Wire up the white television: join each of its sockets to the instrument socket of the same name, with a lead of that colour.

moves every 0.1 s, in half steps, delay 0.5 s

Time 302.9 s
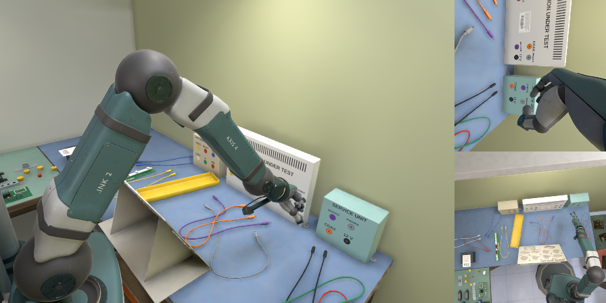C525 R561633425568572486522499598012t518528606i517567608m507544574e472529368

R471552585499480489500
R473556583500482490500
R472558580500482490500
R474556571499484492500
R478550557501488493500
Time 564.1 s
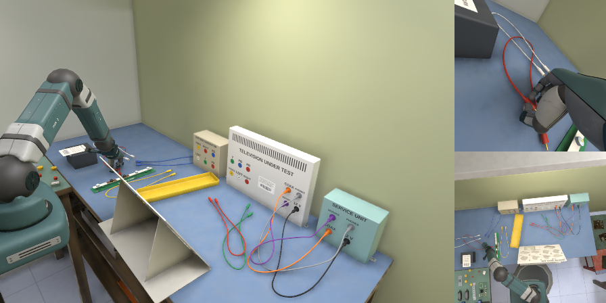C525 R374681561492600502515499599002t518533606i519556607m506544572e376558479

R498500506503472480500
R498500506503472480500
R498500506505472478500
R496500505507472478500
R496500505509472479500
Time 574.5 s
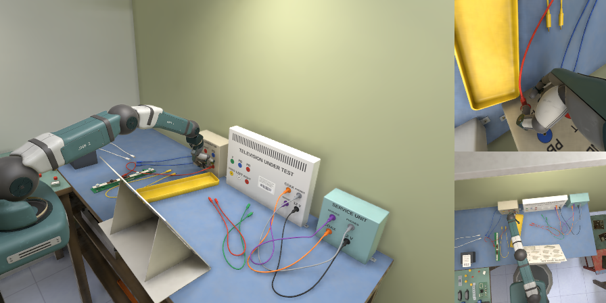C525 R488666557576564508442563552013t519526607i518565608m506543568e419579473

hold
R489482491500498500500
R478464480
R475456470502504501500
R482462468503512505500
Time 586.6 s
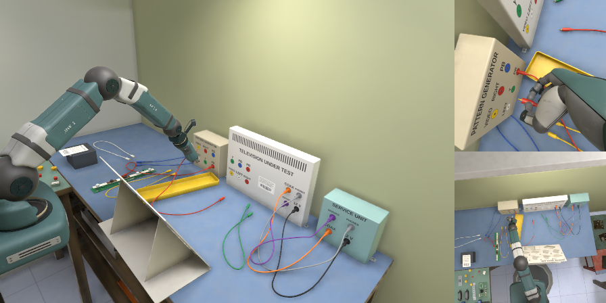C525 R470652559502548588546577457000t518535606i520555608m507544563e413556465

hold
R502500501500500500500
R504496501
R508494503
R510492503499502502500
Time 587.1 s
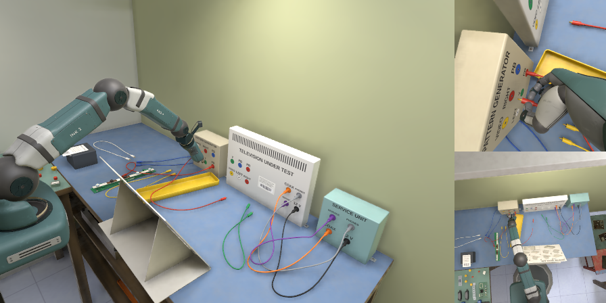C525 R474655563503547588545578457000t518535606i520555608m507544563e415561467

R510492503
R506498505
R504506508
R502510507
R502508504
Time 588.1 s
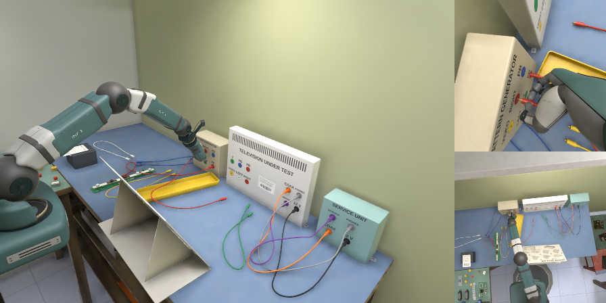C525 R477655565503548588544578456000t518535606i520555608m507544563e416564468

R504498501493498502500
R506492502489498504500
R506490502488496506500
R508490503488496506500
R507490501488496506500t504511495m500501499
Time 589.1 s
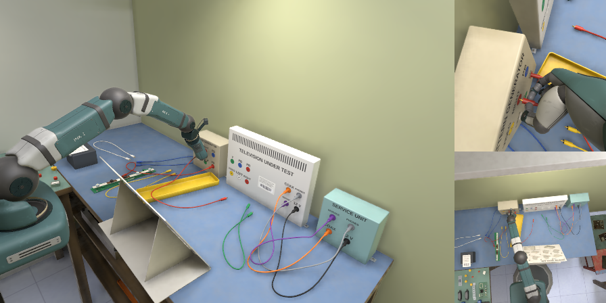C525 R478655566498558582542575449000t516535606i520555608m507544563e418570470

hold
hold
hold
R503494502t505513493i502487491
R505492504t505516491i503484489
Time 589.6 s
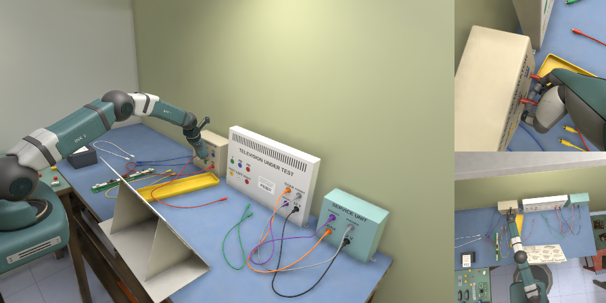C525 R478655566497559581542574447000t517535606i520555608m507545562e418570470

R506492505t505517491
R508494506
R511492509
R511494509
R509494507
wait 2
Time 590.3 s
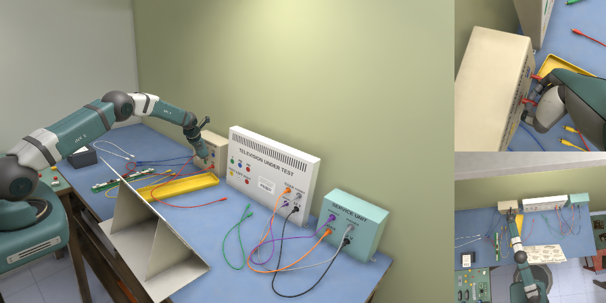C525 R478654566497559580542574447000t517535606i519555608m507545562e418571470

hold
R505494504t503509496i502491495
R502494501t500500499i500499500
Rt500498500i500502500
R500496500t500495500i499504499
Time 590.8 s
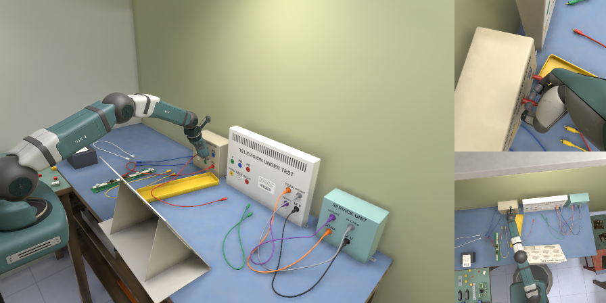C525 R479654567497559580542574447000t517536606i519555608m507545562e419572471

R495494491t500490500i499511499m500499503
R489490479t500494500m500499506
R487486472i499506500
R486486469m500500506
R488488473t501500500m500500506
R493490477499502502500m500499505
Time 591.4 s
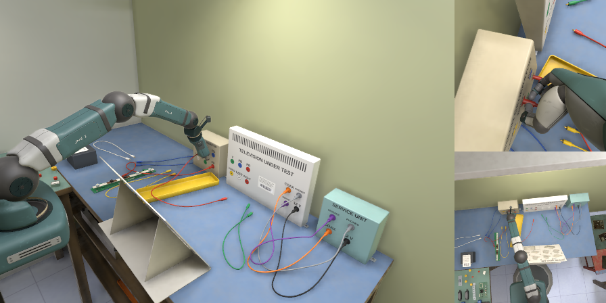C525 R479653566497559581542574448007t517531606i518560608m507545563e418570470

R497494485
R499498494500500500500
R500500500
hold
R500496497t500497500i500503500
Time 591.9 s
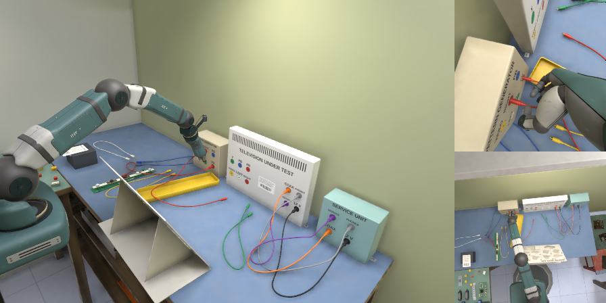C525 R476650559497559581542574447013t517528606i517566608m507544573e416559466

R493482487
R487466474
R485458468500496497500
R488460467497488495500
R498480473496480489500
R510500477496474486500
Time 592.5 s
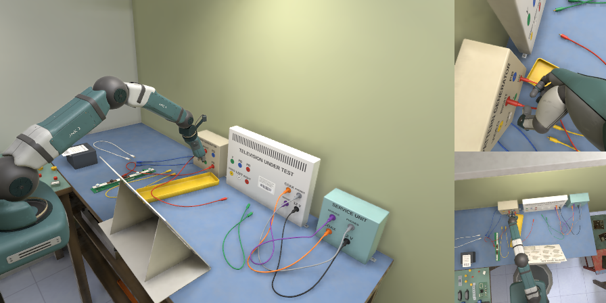C525 R475649558498559581542574447014t518526606i517568608m507543574e415557465

R515512481495470483500
R516514480494470482500
R517514478494470482500
R519514479494470482500
R518516481492470481500
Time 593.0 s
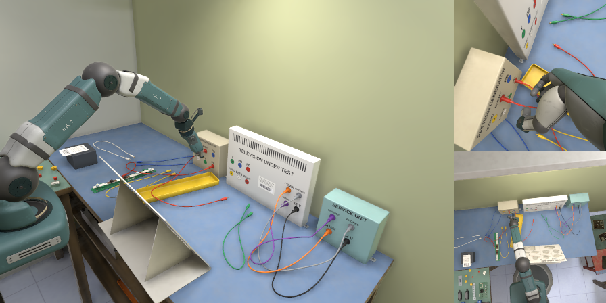C525 R473641550492561579552570451017t518525606i517569608m507543574e413547458

R518514481492470481500
R516514480492470481500
R517514478492470481500
R519514479492470481500
R518514481491470480500
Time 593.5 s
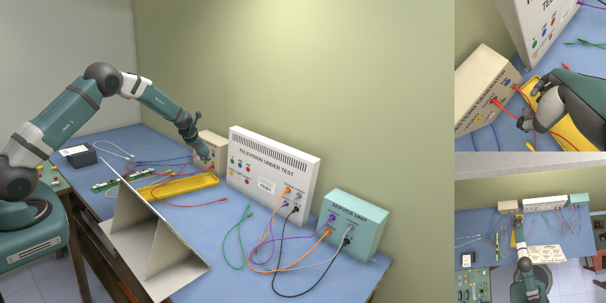C525 R477645544481567571575557466017t518525606i517569608m507543574e416548456

R516514480491470480500
R516514480491472480500
R518514481491472480500
R518512481491472480500
R516514480488472480500
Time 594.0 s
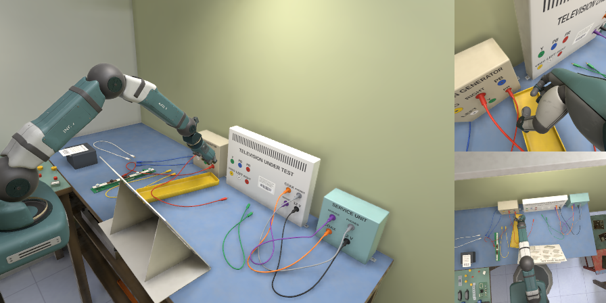C525 R482650538475577559591540486017t518525606i517569608m507543574e419548455

R515514481488472480500
R516514482488474480500
R516512482488474480500
R515512481489474479500
R516512480487474477500
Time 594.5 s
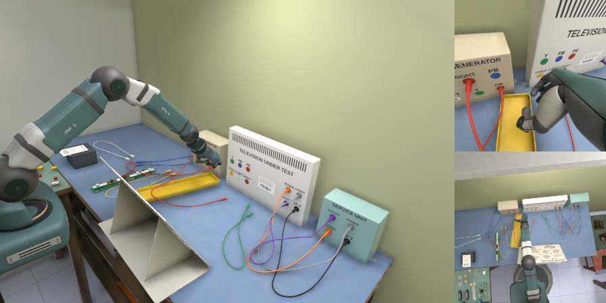C525 R486654532477587544597521509017t518525606i517569608m507543574e422549453

R518512481486474479500
R516514482486474479500
R514514483486474479500
R515512481486474479500
R515512481485474480500
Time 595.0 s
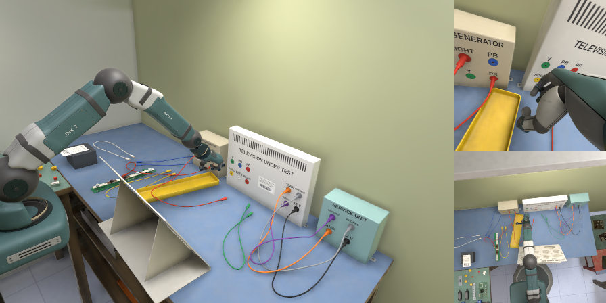C525 R491658527486595529594504533017t518525606i517569608m507543574e424551452

R515514481483474479500
R516514482485474478500
R515512481486476479500
R514512483486476479500
R514512483483476479500
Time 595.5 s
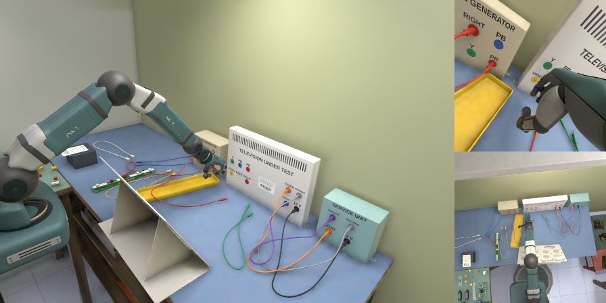C525 R495661521500599514583492556017t518525606i517569608m507543574e426552452

R515514481483476479500
R516514482483476479500
R515512481482476478500
R515512481483476476500
R514514483485478478500
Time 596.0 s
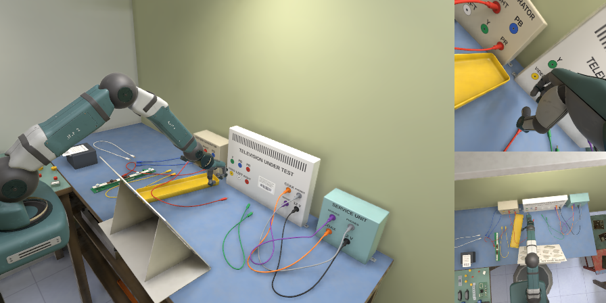C525 R500665516519598501565487575017t518525606i517569608m507543574e428554451

R514514483483478479500
R514514483482478478500
R514514483482478478500
R514514483483480479500
R511512486485484483500
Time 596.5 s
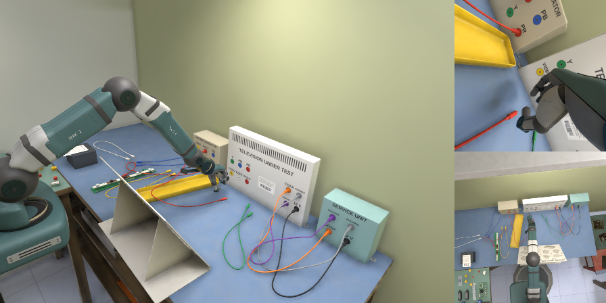C525 R505668511540591492543489589017t518525606i517569608m507543574e430556451

R506506492492492491500
R502502497
R501500498
R500500500500500500500
hold
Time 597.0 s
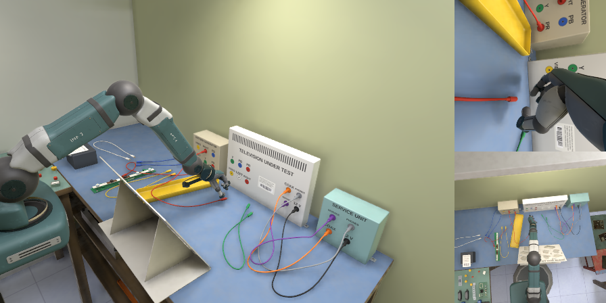C525 R509672506559580487524498597017t518525606i517569608m507543574e432559450

R490512503500498500500
R485524503
R485528503500498500500
R489526501
R494524501
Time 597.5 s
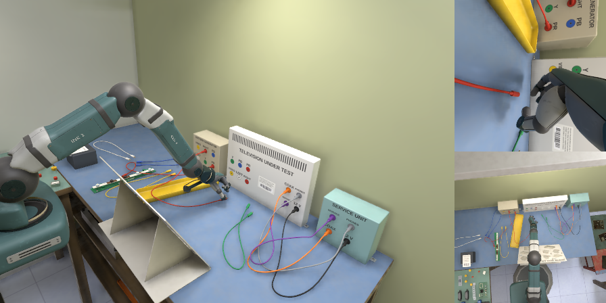C525 R510672505561578487521500598017t518525606i517569608m507543574e432559450

R499518502
R499510502
hold
hold
hold
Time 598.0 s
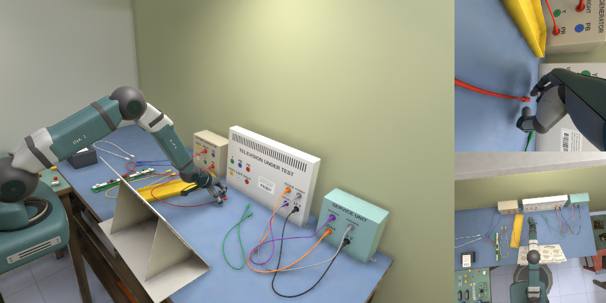C525 R507679506562578488520500598017t518525606i517569608m507543574e433563452

R503500492t500505500i500495500
R506498482500502500500
R507498478500504500500i500495500
R505500478i501495500
R502500478500502500500t500501500i501495500
R500500480500502500500t500502500i501495500
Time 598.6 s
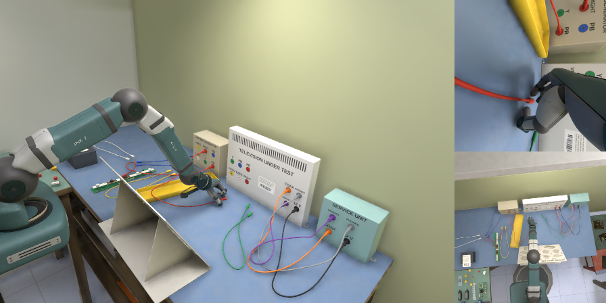C525 R507680506562578487520500598015t517526606i517568608m507543574e433564453

R501502488t500503500i500495500
R501504496t500503500i500495500
Rt500504500i500495500
Ri500495500
Rt500499500i500499500
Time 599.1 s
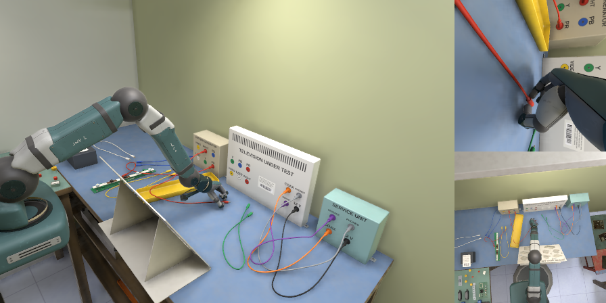C525 R508680500561578486523500597006t517531606i518560608m507543574e434562450

Ri500500499
Rt500500499i500499499m500500499
Rt501504497i501496497m500500498
Rt501508496i501492496m500500497
Rt501510495i502490494m500500497
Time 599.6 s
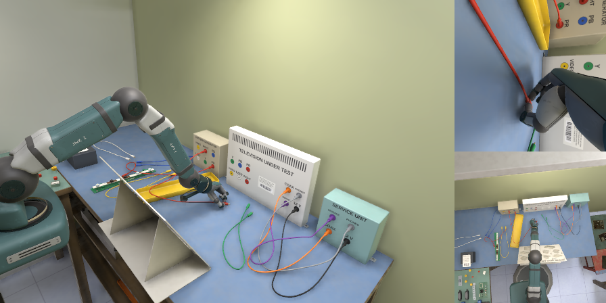C525 R508680500562578486523500597001t517533607i518556609m507543574e434562450

R498500499m500500497
R498488499t501510495i502489494m500500497
R500472500t501509496i502490495m500500497
R502456501496498499500t500505498i501493497m500500497
R503452502491494498500t500504498i500495497m500500497
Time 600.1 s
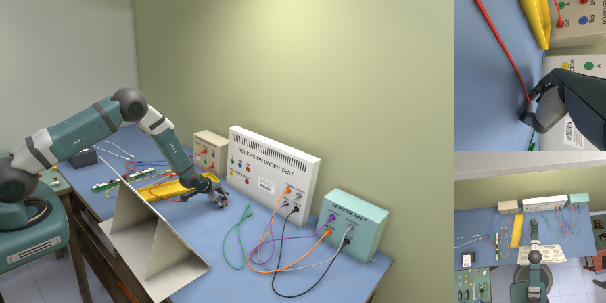C525 R508680499561578485523500597000t518534606i519556607m507543571e434562450

R505462504485488496500t500504498m500500497
R508476503478482495500m500500497
R509484505474478495500m500501498
R509486507474476495500
R508486506474476495500
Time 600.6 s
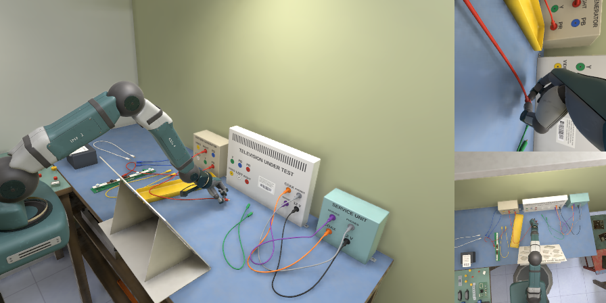C525 R508672500562577485521503598000t518534606i519555608m507543566e432556448

R508488506474476495500
R508488506474474495500
R509488505475474496500
R509488505475474496500
R509488505475474496500
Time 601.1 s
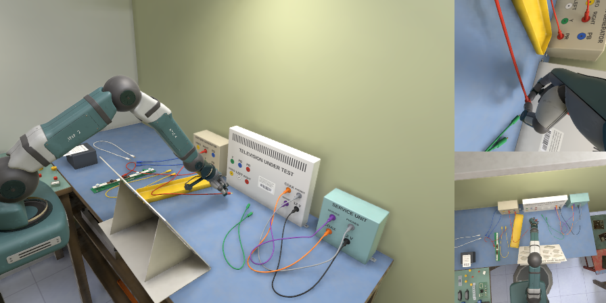C525 R510667501569569481501525597000t518534606i519555608m507544563e430554448

R508488506477474497500
R508488506477474497500
R509488505478472495500
R509488505478472495500
R509488505478472498500
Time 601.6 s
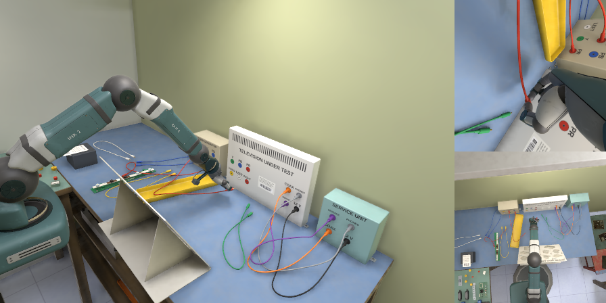C525 R513663502577562484480548585000t518534606i519555608m507544563e430554449

R509490505478472498500
R512494507480474500500
R516498512483476499500
R524510521488484499500
R532520528496490499500
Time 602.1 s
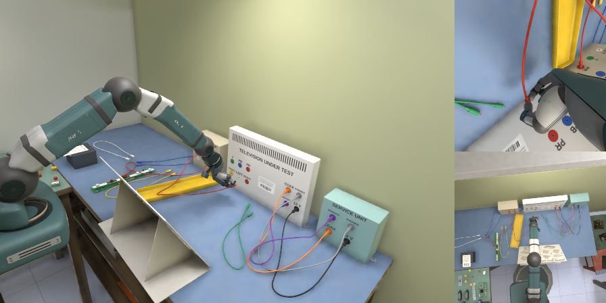C525 R515660504582557492461565565000t518534606i519555608m507544563e430555449

R533522529498496499500i501494496m500501499
R526516525
R512506514
hold
R500498500
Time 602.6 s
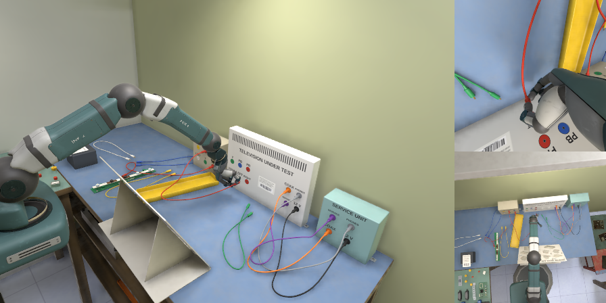C525 R521661509583555501451573548000t518534606i519555608m507544563e434563452

hold
hold
R500500500
hold
hold
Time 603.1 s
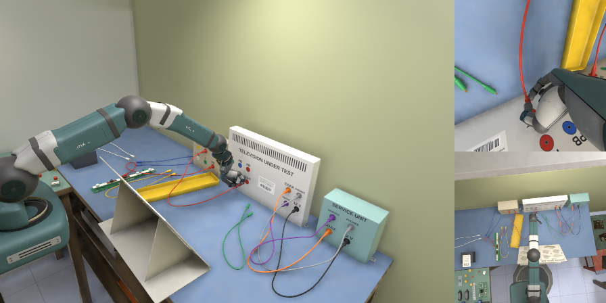C525 R524663513583555501451573548001t518534606i520555608m507545562e435569454

R503500502499500502500
R506500505498500503500
R508502506496502505500
R507502508
R507502508499500502500
R505504507
R503506505
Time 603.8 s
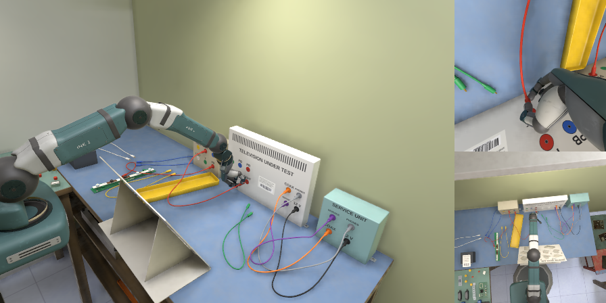C525 R525663513583556501450573547001t518534606i520555608m507545562e436570454

R503504505
R506502505t500504498
R506502505t500505498i500493496
R508500506t500507497i501492495
R507500508t500508496i501491494
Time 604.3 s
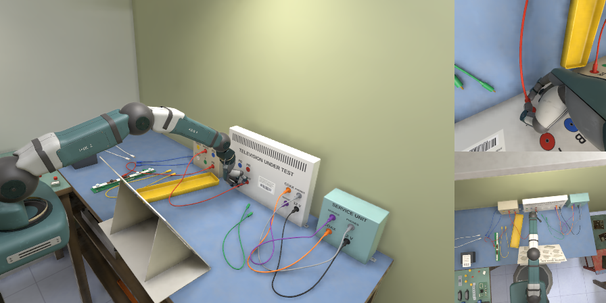C525 R527664515582558500449572547001t518534606i520555608m507545562e437575455

Rt500510495i502490494
Rt500511495i502489494
R503500502t499511494
Ri502490494
hold
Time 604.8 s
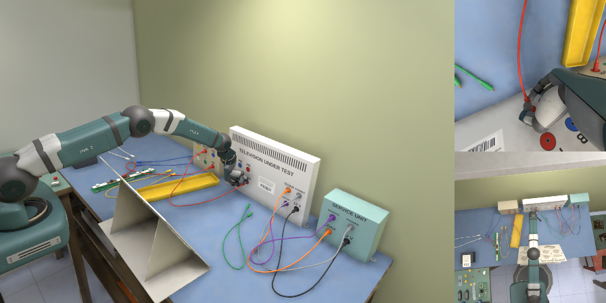C525 R528664516582558500449572547001t520534607i519555607m507545562e437577456

Rt499513493i502488493
R502500504t500517491i502485490
R503498505t500517490i502485489
R504496508t500519490i503484489
R507496508t500519489
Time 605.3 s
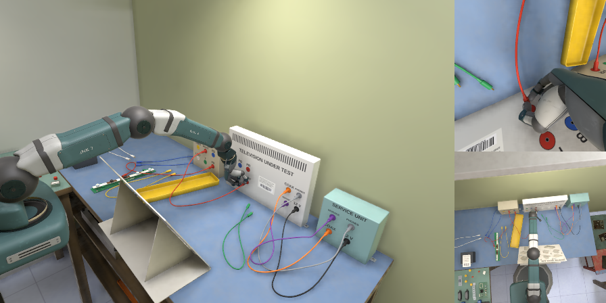C525 R528664516582558500449572547001t520534607i520554607m507545562e437578456

R508498509
hold
R505500507t500520487i503486493
hold
hold
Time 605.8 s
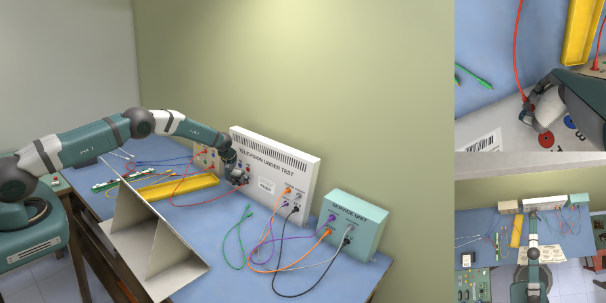C525 R528664517582558500449572547001t520533608i519553606m507545562e437578456

R503502502t499511494i501493497
R501502498t500500499i500500499
Rt500498500i500502500
Rt501495501i500504499
R500502497501494496500t500493500i499509501m500500502
R499504494501490488500t498496499i498510501m500499506
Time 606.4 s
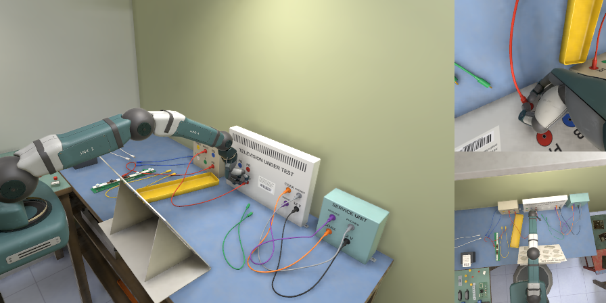C525 R528664518582558500449572547001t520533608i519552605m507545562e437579456

R499504492501486486500t498501498i499507502
R499504492502486484500m499500506
R499506492501486486500t499502499i500501501m499500506
R498504493500488487500
R498504496501494493500m500499504
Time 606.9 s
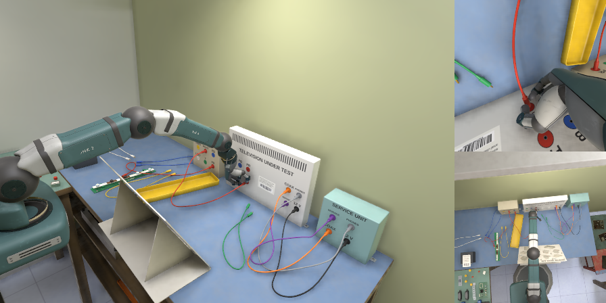C525 R529664517584554503450574545011t520527608i518561606m507545565e437576455

R500500497501498496500m500500502
Rm500500501
R500500500
hold
hold
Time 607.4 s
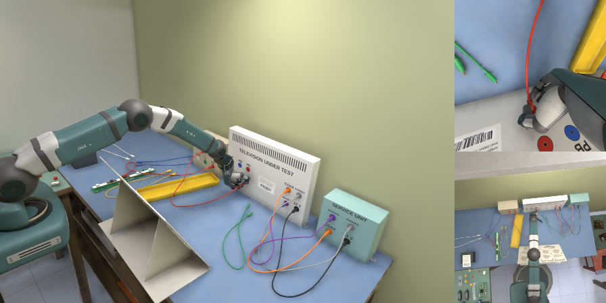C525 R529665516589544513455580541010t518529606i518564607m506544573e436571454

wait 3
R498498499
R498496499
R498496499
hold
hold
Rt500505500i500496501
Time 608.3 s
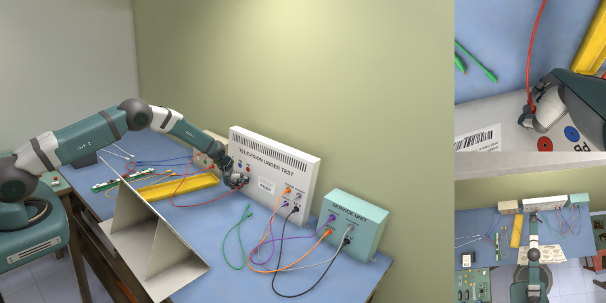C525 R529665516589543513456580541010t518529606i518564607m506544574e436571454

hold
Ri500495500
Ri501494500
Rt500497500i501494500
Ri501495500
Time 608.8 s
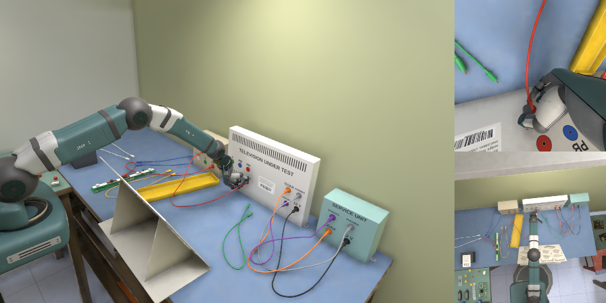C525 R528664515589543513456580541009t518530606i518564608m506544574e436570454

Rt500502499i500497498
R500500500t501510495i502492494m500500497
Rt502516491i503487490
Rt502516491i503486490m500500497
Rt502516492i503484490m500500497
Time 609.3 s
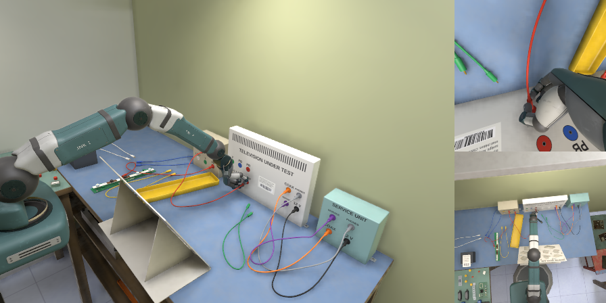C525 R528665515589543513456580541004t518531607i519556609m506544574e436570454

Rt501515493i503485491m500500497
Rt501510495i502489494m500500497
Rt501507497i502492496m500500497
Rm500500497
R499500502m500500497
